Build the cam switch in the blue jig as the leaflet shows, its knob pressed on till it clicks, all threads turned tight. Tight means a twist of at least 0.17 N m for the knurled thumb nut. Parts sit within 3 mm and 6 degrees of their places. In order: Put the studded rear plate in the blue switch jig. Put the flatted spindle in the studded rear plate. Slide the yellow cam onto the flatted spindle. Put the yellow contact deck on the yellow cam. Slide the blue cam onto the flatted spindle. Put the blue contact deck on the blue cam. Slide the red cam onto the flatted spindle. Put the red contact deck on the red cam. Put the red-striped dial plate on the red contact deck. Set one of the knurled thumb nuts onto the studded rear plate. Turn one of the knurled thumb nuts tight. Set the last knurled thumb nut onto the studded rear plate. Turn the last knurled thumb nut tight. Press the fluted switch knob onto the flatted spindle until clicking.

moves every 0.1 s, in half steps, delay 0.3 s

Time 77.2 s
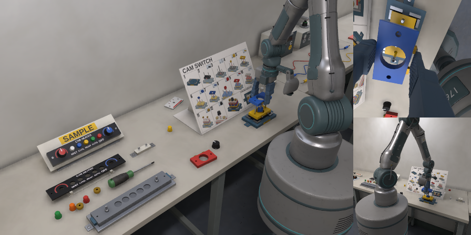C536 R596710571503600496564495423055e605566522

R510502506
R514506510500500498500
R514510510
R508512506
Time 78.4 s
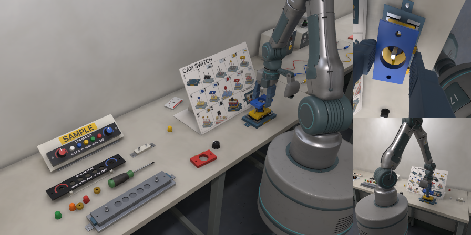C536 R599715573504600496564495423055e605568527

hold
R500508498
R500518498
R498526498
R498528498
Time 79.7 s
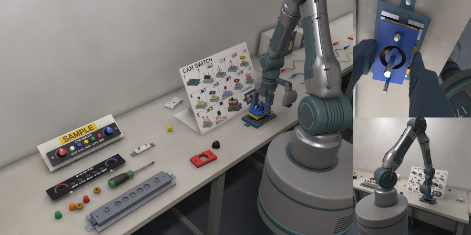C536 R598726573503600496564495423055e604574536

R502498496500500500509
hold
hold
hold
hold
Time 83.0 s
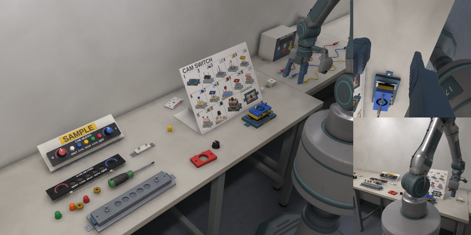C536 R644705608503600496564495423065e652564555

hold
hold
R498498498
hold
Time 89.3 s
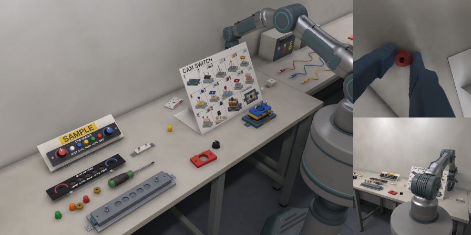C536 R570736667500600492499492400027e616625602

R615488534500488500500
R610486520500486500500
R594478501500486498500
R570466471500486498500
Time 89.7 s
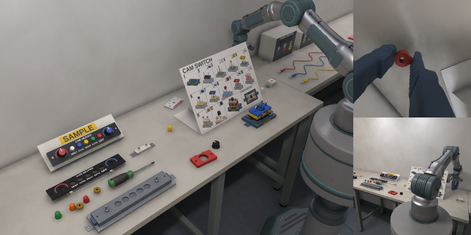C536 R583729672500600492501492400027e624618604

R549456443500486498500
R527446414500482498500
R512442392498478498500
R504444380498478498500
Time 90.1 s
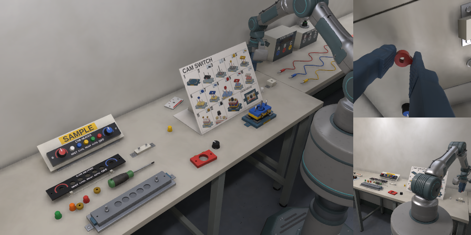C536 R604726673500600492511492401027e635609604

R500450376498476500500
R496456374496476500500
R494460372496476498500
R492464370498476498500
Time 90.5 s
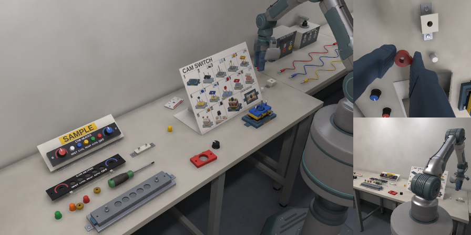C536 R608713649502600493528493404027e638584585

R490466370498476500500
R484476370498478500500
R476488370496480500500
R466504372496482500500
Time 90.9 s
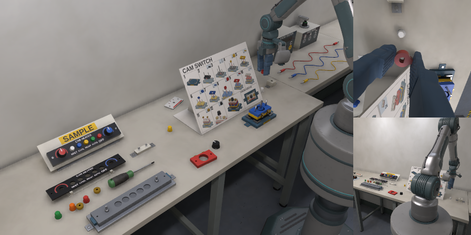C536 R607705622504600493545492411027e640571567

R460516375498482500500
R458524381498486500500
R458526391498490500500
R467522416
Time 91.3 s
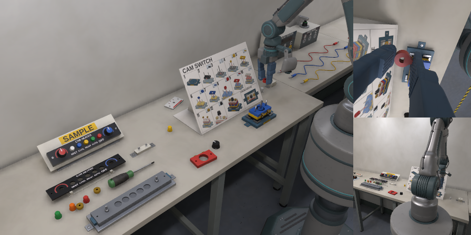C536 R602704595505600493557492419027e638565553

R477514444
R488506472
R496502490498500502500
hold
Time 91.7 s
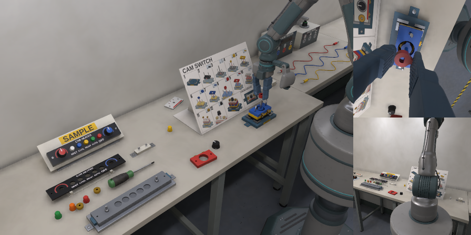C536 R595709576507600494562491422027e634565548

hold
R508498504
R514498508
R516500512
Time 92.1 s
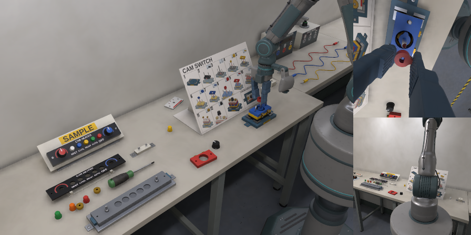C536 R593710573506600493562491422027e632566547

R516502510
R510504506
R506506504
R502506502
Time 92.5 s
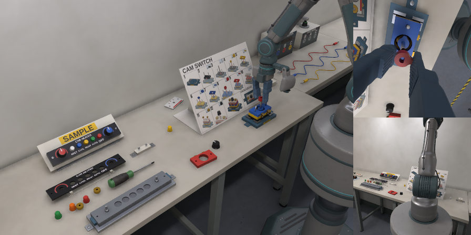C536 R595710575505600493562491422027e633566548

R502504500
R502504498
R502504498
hold
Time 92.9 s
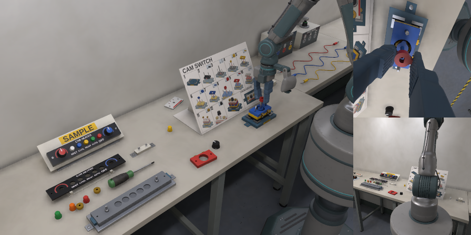C536 R596712576506600493562491422027e632566550

R502500500
hold
hold
R502510498
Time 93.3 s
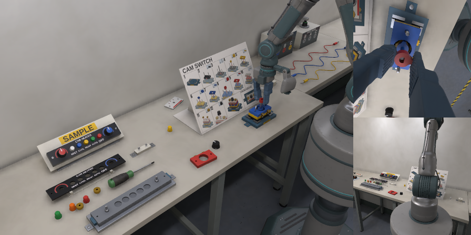C536 R596713576506600493562491422027e632567550

R502524498
R500532500
R500532500
R502526500
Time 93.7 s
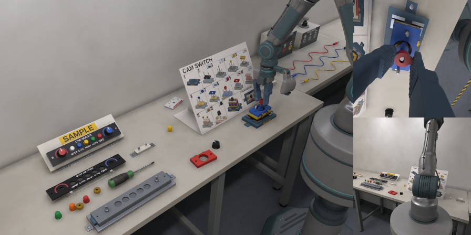C536 R597716575506600493562491422027e630568552

R502518498
R502508498
hold
hold
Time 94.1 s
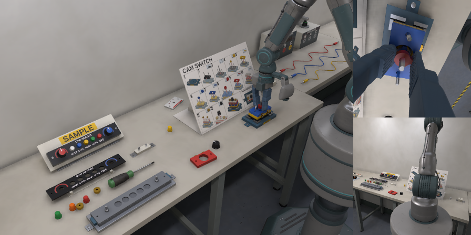C536 R596722576506600493562491422027e626571555

R504500498500500500510
R504498496
hold
hold
hold
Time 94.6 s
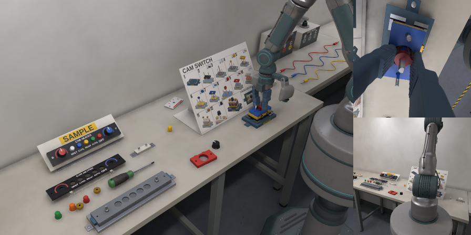C536 R596722575505600493562492422029e625571555

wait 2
R502478500500500500530
R500458496
R492450486
R478458470500502500500
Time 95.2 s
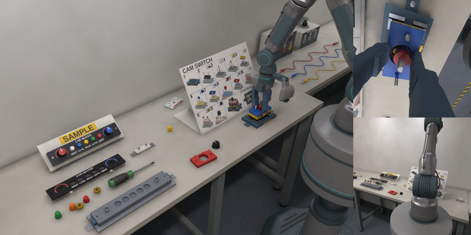C536 R597722575506600493562491422037e626571554

R453476449
R433496431500502500500
R423508417500502500500
R419514411500504502500
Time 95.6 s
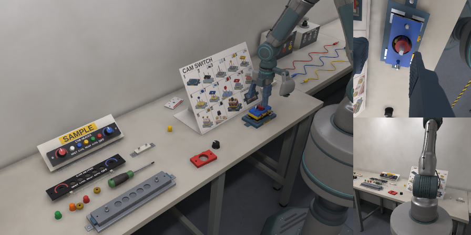C536 R594713572505600493562491422067e630567549

R417514409
R417514409500504504500
R417514409
R415516407500504502500
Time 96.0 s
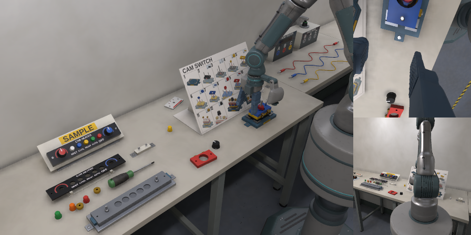C536 R578714556506600494560492421067e622569540

R415516409500504502500
R417514409498504504500
R417514409498504504500
R417514409500504502500
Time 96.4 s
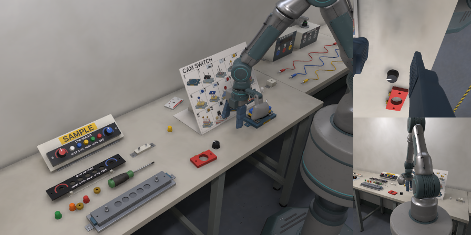C536 R560718536505600495558493419067e610575531

R419514413500504502500
R425514421
R445510439
R465506461
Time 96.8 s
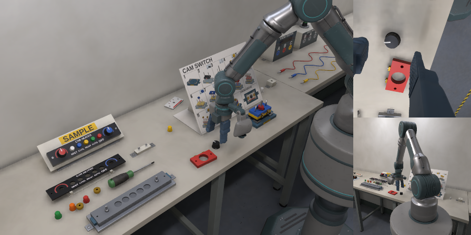C536 R542721517504600496556494417067e600583520

R484500480
hold
R502498500500502502500
hold
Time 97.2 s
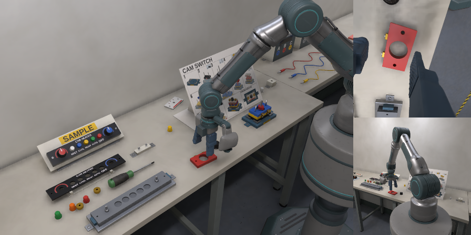C536 R529724503504600496555494417067e592591513

hold
hold
hold
hold
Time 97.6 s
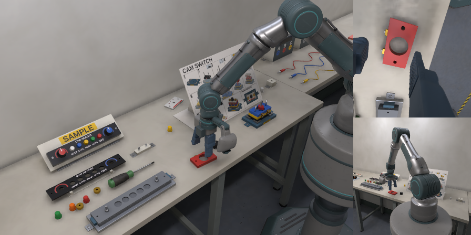C536 R528724503503600496554495416067e593591513

R502498502
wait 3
R506512500
R508528500
R506536500
R502532500
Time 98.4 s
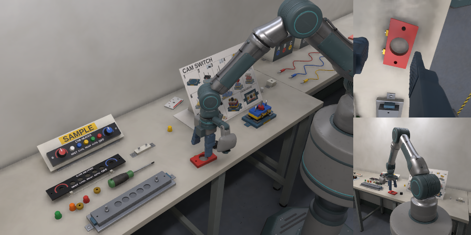C536 R528724503503600496554495416067e592591513

R504530500
R502526500
R502518500
R502512500
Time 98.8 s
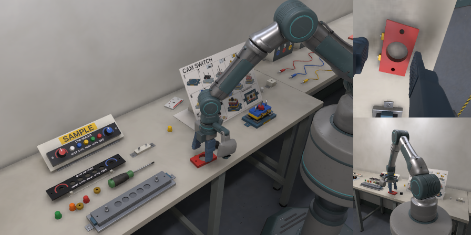C536 R529732504503600496554495416067e589595513

hold
hold
R502498500500498500479
hold
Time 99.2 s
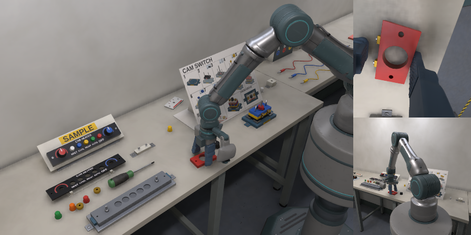C536 R529736504503600496554495416067e587597513

R502498500500500500500
hold
hold
hold
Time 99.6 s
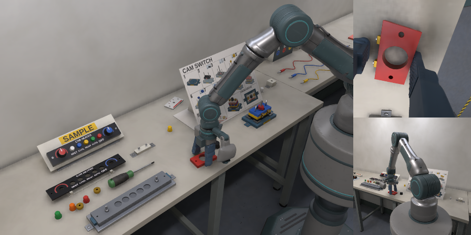C536 R529736504503600496555495417058e587598513

R504478502
R508456506500502500500
R520440522500514500500
R535438539500528500500
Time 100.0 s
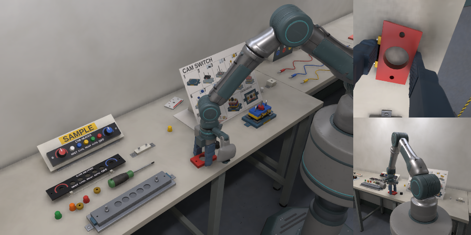C536 R529736504503600496555495417055e587598513

R549448559500548500500
R559460571500566500500
R561470575500576500500
R561474575502580500500
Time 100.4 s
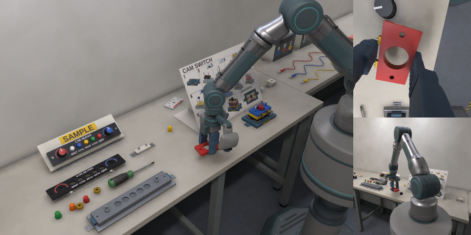C536 R535724512502600495536495407055e596586518

R559476573502582498500
R559476571502582498500
R557476569502584500500
R555478567502584500500
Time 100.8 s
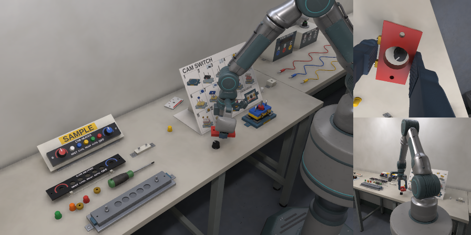C536 R547719526499600494486494401055e604579525

R555478567500584500500
R555478567500586498500
R555478569502586498500
R555478569502584498500
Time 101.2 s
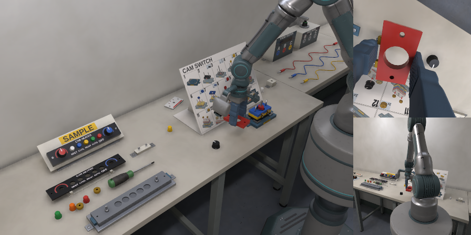C536 R560714543496600496425494435055e616571534

R555476569502584500500
R557476571502584500500
R561476573502582498500
R561476575502582498500
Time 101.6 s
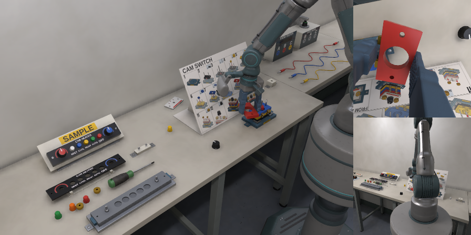C536 R569710556495600498401494485055e623568538

R563478577502578498500
R561482577502572498500
R553494565502560498500
R543510551502544500500
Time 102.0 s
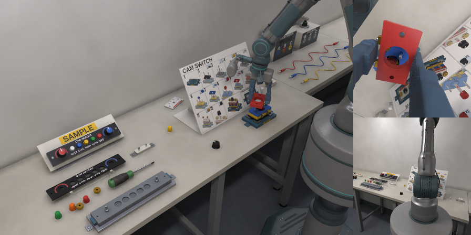C536 R582705572495600501411495545055e633564542

R528526532502522500500
R514530516
R506520504500500498500
hold
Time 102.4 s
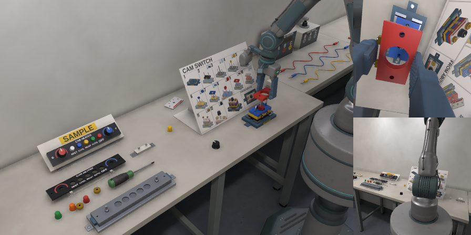C536 R592706585495600503436495576055e638563547

hold
hold
R500498500
hold
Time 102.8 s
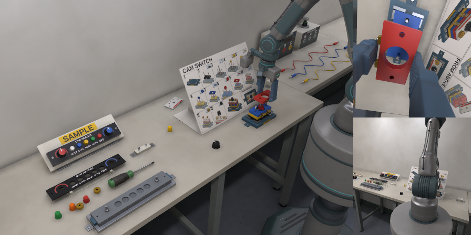C536 R593710586496600503436495577055e635565550

R498498498
R494500492502500502500
R490504488
R488508488
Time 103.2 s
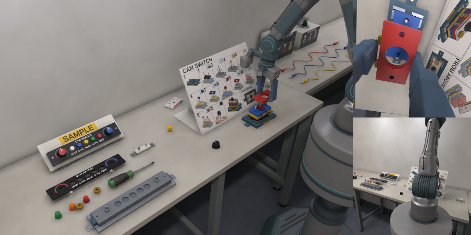C536 R593710587496600503436495577055e635565550

R488512492
R494514496
R500512496500500502500
R502508498
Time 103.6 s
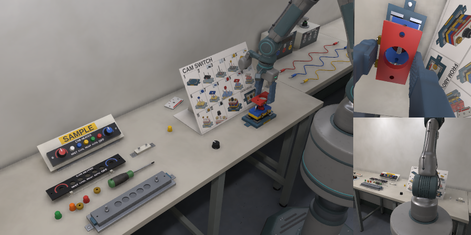C536 R590711585496600504436494577055e633566550

R502506498
R502506500
hold
hold
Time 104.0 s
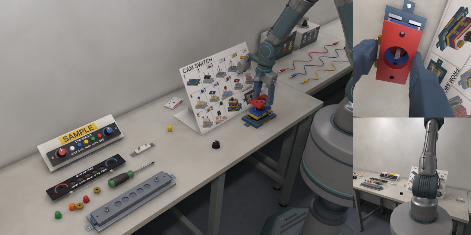C536 R590714584495600504436494577055e631567551

hold
R502508498
R502518498
R502526500
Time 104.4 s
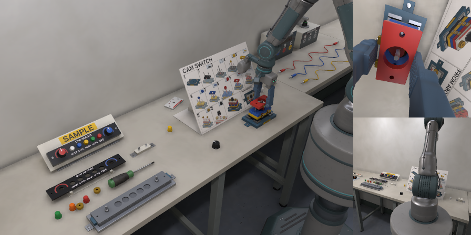C536 R590715584495600504436494577055e630568552

R502526500
R502520498
R502512498
hold
